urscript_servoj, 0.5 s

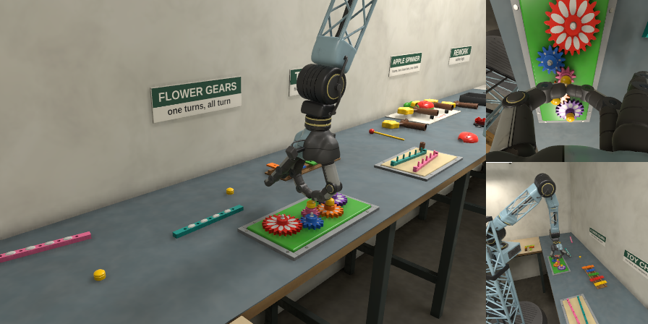R joints 71 49 34 128 103 -26 -94, 428 -333 63, 1 -3 -100, 51 -86 3, 0, tips 0 -13 158, 30 120 161, 0 8 161, -30 124 157. Torso joints 587. Base. Camera 765 534 478, -18 -93 -33, -98 19 0
servoj([1.2463, 0.8535, 0.5910, 2.2349, 1.8043, -0.4537, -1.6370])
rq_move(255)
set_thumb([0.000, -0.013, 0.158])
set_index([0.030, 0.120, 0.161])
set_middle([0.000, 0.008, 0.161])
set_ring([-0.030, 0.124, 0.157])
set_torso([0.587])
set_base([0.000, 0.000, 0.0000])

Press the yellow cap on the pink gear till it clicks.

servoj([1.2239, 0.8814, 0.5609, 2.2229, 1.7588, -0.4383, -1.5975])
rq_move(254)
set_thumb([0.000, -0.010, 0.157])
set_index([0.030, 0.118, 0.163])
set_middle([0.000, 0.002, 0.158])
set_ring([-0.030, 0.116, 0.164])
